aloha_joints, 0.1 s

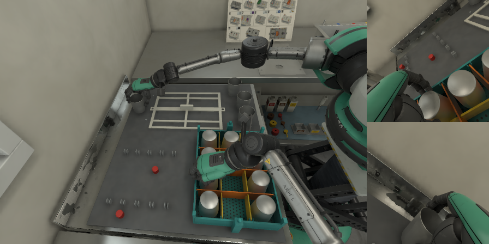R joints 96 24 -92 42 56 -30 39, 836 -219 61, 38 0 -93, 93 1 38, 56, tips 15 9 125, 24 80 126, 6 80 126, -10 40 66, -22 39 60. L joints 99 55 -86 124 55 -79 72, 515 131 80, 1 -1 -100, -100 0 -1, 50, tips 15 -13 124, 24 -78 126, 6 -78 126, -10 -42 56, -22 -42 51. Torso joints 177. Base. Camera 533 397 624, 11 -66 -74, -99 -9 -7
[1.735, 0.957, -1.501, 2.157, 0.954, -1.371, 1.251, 0.52, 0.015, -0.013, 0.124, 0.024, -0.078, 0.126, 0.006, -0.078, 0.126, -0.010, -0.042, 0.056, -0.022, -0.042, 0.051, 1.683, 0.413, -1.600, 0.738, 0.982, -0.521, 0.680, 0.58, 0.015, 0.009, 0.125, 0.024, 0.080, 0.126, 0.006, 0.080, 0.126, -0.010, 0.040, 0.066, -0.022, 0.039, 0.060, 0.177, 0.000, 0.000, 0.000]

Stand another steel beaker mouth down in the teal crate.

[1.736, 0.957, -1.500, 2.156, 0.956, -1.372, 1.249, 0.74, 0.015, -0.001, 0.124, 0.024, -0.091, 0.126, 0.006, -0.091, 0.126, -0.010, -0.041, 0.060, -0.022, -0.041, 0.054, 1.684, 0.412, -1.599, 0.735, 0.985, -0.522, 0.676, 0.42, 0.016, 0.026, 0.123, 0.023, 0.076, 0.125, 0.006, 0.075, 0.124, -0.010, 0.040, 0.063, -0.021, 0.039, 0.057, 0.177, 0.000, 0.000, 0.000]
